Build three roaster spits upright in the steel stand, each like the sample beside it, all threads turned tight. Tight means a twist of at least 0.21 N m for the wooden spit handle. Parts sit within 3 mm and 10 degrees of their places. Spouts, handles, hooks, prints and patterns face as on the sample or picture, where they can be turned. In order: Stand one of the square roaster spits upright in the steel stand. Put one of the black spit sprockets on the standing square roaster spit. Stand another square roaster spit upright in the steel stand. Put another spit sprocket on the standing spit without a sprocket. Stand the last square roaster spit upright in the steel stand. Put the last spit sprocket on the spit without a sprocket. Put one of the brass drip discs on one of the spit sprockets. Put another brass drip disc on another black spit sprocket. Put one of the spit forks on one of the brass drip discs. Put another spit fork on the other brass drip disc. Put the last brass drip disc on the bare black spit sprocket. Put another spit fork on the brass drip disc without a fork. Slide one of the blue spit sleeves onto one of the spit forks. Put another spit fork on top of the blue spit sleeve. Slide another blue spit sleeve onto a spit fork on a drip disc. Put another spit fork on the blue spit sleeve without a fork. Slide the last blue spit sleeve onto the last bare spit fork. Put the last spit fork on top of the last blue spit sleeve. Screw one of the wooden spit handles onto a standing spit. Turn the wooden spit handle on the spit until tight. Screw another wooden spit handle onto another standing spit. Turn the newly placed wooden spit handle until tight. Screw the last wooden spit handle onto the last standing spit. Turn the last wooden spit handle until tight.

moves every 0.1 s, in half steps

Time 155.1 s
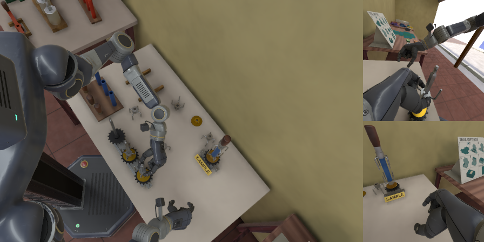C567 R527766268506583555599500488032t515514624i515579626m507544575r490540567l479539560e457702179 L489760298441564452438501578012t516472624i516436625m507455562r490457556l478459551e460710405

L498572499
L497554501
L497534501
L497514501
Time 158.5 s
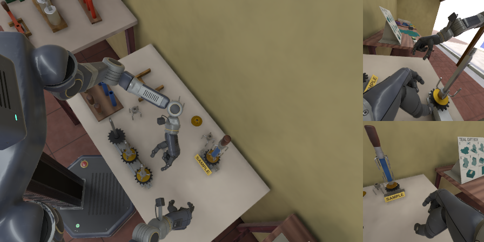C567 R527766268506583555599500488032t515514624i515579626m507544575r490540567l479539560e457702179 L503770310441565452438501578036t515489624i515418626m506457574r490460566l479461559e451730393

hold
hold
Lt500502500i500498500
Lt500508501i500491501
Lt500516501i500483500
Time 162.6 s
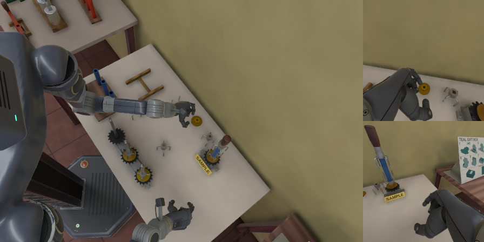C567 R527766267507583555599500488032t515514624i515579626m507544575r490540567l479539560e457702179 L540772361551581470459492409024t516481606i517426608m506457574r490460566l479461560e426748364

L514526520506464502500
L513528518506464502500
L513532518506462502500
L511534515506462502500e561484525
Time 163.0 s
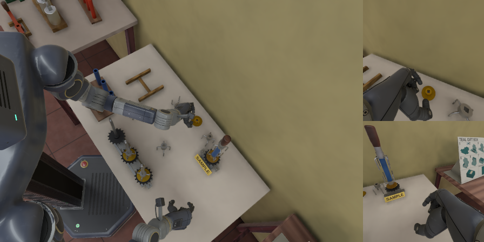C567 R527766268507583555599500488032t515514624i515579626m507544575r490540567l479539560e457702179 L543779365555583489486496401024t516481606i517426608m506457574r490460566l479461560e436746369

L511534515504464501500
L511534515504466501500
L508532512503468503500
L505524508503474503500
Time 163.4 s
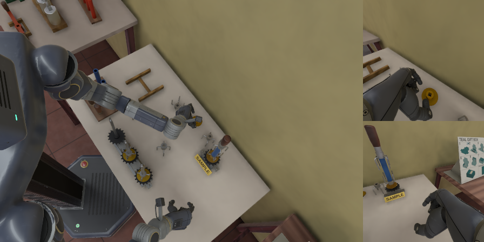C567 R527766268507583555599500488032t515514624i515579626m507544575r490540567l479539560e457702179 L546786369554584506512499401024t516481606i517426608m506457574r490460566l479461560e449743371

L504516506502482501500
hold
hold
L497498501500500500500
hold
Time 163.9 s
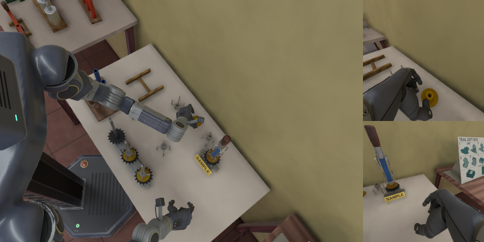C567 R527766268507583555599500488032t515514624i515579626m507544575r490540567l479539560e457702179 L546788369554584509517500402024t516481606i517426608m506457574r490460566l479461560e453742370

L502502501
L509514504
L518528505
L520538503
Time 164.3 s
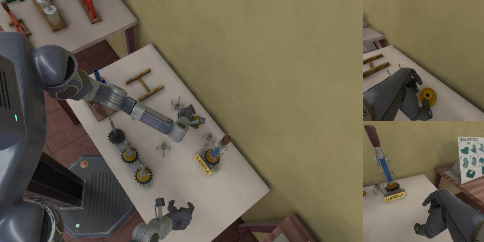C567 R527766268507583555599500488032t515514624i515579626m507544575r490540567l479539560e457702179 L549791370554584509517500402024t516481606i517426608m506457574r490460566l479461560e455741369

L518538505
L511532504
L504524501
L498512499
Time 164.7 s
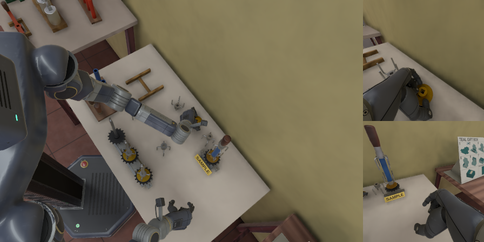C567 R527766268506583555599500488032t515514624i515579626m507544575r490540567l479539560e457702179 L552798370554584509517500402024t516481606i517426608m506457574r490460566l479461560e459740368

hold
L497500501
hold
Lt501497500i501504500
Lt501496500i501505500
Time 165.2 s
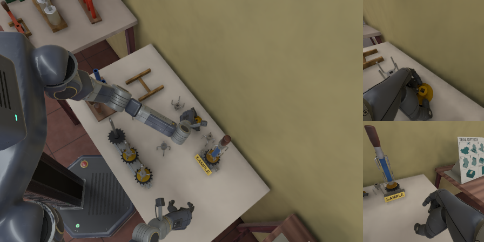C567 R527766268507583555599500488032t515514624i515579626m507544575r490540567l479539560e457702179 L552799370554584509517500402023t516480606i517427608m506457574r490460566l479461560e459740368

Li500505500
Lt500498500i500505500
Lt500497500i500505500
Lt500497500i500505500
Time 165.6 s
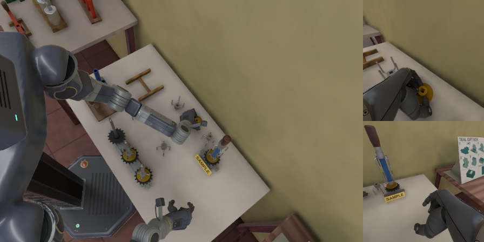C567 R527766268507583555599500488032t515514624i515579626m507544575r490540567l479539560e457702179 L552799370554584509517500402016t517476606i517434608m506457574r490460566l479461560e459740368

Lt501497500i501505500
Lt500497500i500503500
Lt500499499i501503498m500500499r500500499l500500499
Lt500495498i501505497m500500497r500500497l501500497
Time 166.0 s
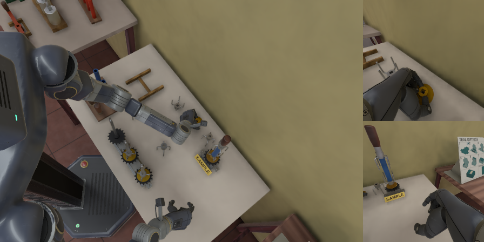C567 R527766268507583555599500488032t515514624i515579626m507544575r490540567l479539560e457702179 L552799370554584509517500402012t517474607i518436608m506457574r490460566l479461560e459740368

Lt501493497i502508496
Lm500500497r500500497l501499497
Lt500492497i501510496m500500497r500500497l501500497
Lm500500497r500500497l501500498
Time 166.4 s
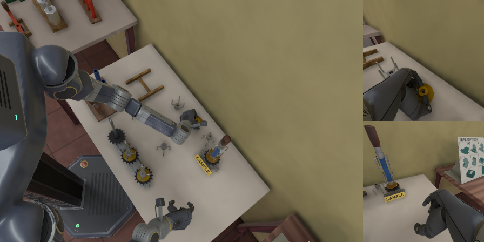C567 R527766268507583555599500488032t515514624i515579626m507544575r490540567l479539560e457702179 L552799370554584509517500402011t518473607i518436608m507457570r490460562l479461556e459740368

L497494501m500500497r500500497l500500498
L497480501
L498460499500502500500m500500497r500499497l500500498e498496512
L499440491500508500500e491498518
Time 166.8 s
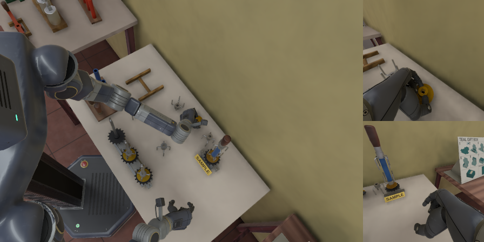C567 R527766268506583555599500488032t515514624i515579626m507544575r490540567l479539560e457702179 L551795370554584509517500401011t518472607i517436608m507457567r490460559l479461554e458740369

L497430484500516500500m500500497r500499498l500499498e484502515
L495436474500524500500e478506513
L496448466500530500500e476506512
L496460464500534500500m500499499r499499499l500499499
